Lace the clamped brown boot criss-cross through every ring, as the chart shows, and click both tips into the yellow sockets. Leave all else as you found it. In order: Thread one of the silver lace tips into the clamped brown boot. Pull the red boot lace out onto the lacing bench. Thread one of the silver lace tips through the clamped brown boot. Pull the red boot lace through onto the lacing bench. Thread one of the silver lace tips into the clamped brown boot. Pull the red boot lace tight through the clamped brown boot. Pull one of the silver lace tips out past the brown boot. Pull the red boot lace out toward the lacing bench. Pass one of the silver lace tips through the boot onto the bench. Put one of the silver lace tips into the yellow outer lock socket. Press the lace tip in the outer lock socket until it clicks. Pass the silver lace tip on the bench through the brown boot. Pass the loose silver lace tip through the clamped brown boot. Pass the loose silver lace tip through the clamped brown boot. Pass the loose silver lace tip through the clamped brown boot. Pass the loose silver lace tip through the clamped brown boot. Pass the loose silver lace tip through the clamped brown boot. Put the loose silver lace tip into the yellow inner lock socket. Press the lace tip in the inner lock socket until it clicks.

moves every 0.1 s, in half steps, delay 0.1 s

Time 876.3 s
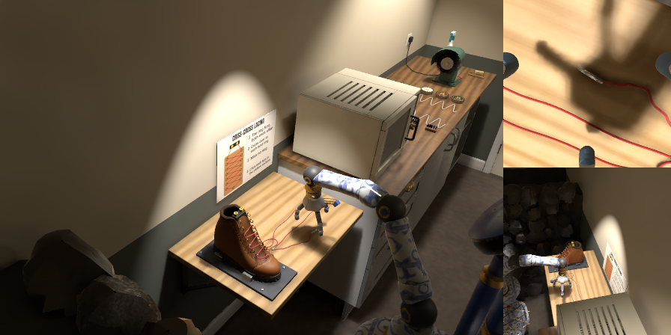C533 R575791605515598515430521432127t500429647i562536647m438535647e623722540

Rt500505500i490494500m510494500
Rt500505500i489494500m510494500
Rt500507500i490494500m510494500
Rt500508500i490494500m510494500
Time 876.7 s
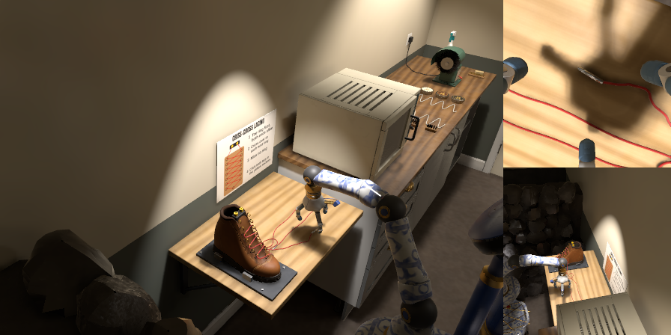C533 R575791605515598515430521432105t500436647i550529647m449529647e623722540

Rt500508500i490494498m510494500
Rt500508500i490494495m510494496
Rt500509500i490494491m510494492
Rt500509500i489493488m511494488
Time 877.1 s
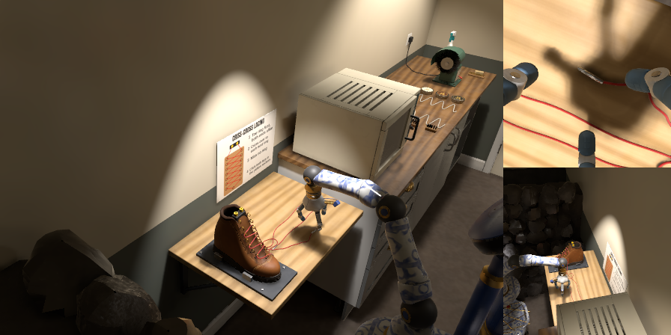C533 R575791605515598515430521432080t500445647i538522645m461522646e623722540

Rt500509498i490494490m510494489
Rt500511493i490494494m510495493
Rt500512489i491495498m509495497
Rt500513488i490494500m509495499
